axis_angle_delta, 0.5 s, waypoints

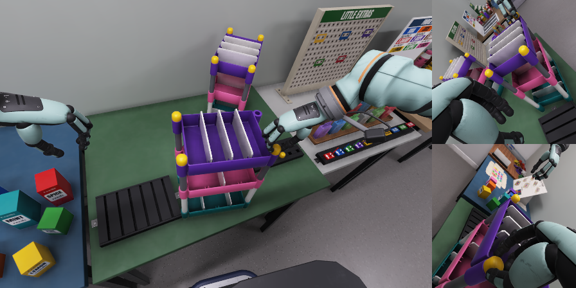R 379 -54 1097, 3 5 -100, 17 98 5, 11, tips 16 29 103, 21 56 104, 2 50 101. L 401 337 1140, 0 0 -100, -42 91 0, 21, tips 13 -22 104, 18 -56 105, 3 -56 105. Base. Camera 154 175 1437, 58 -22 -79, -22 -97 11

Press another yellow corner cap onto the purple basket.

right position: 0.0 0.1 -1.2; rotation: -0.76 0.62 0.18 0.2; gripper: 0.0; thumb: 0.0 1.9 -0.8; index: -0.3 -1.4 -0.5; middle: 0.2 -0.9 -0.4
left position: 0.1 0.1 -0.1; rotation: -0.95 0.30 0.04 0.1; gripper: 2.1; thumb: 0.0 0.0 0.0; index: 0.0 0.0 0.0; middle: 0.0 0.0 0.0
base: 0.0 0.0 0.0
